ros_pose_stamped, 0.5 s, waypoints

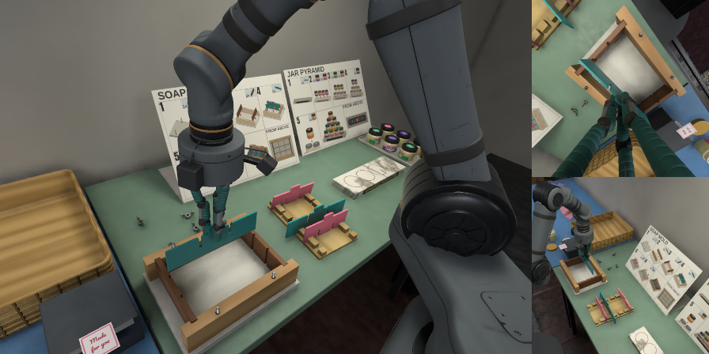R 483 0 129, 0 0 -100, -99 16 0, 9. Base. Camera 163 255 539, 52 -64 -57, -74 -67 8
pose: {position: {x: 0.4834, y: 0.0004, z: 0.1290}, orientation: {x: -0.647, y: 0.762, z: 0.001, w: 0.001}}
gripper: {position: 0.0086}
base: {forward: 0.0000, left: 0.0000, turn_left: 0.000}

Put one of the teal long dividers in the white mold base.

pose: {position: {x: 0.4836, y: 0.0002, z: 0.1114}, orientation: {x: -0.647, y: 0.763, z: 0.001, w: 0.001}}
gripper: {position: 0.0000}
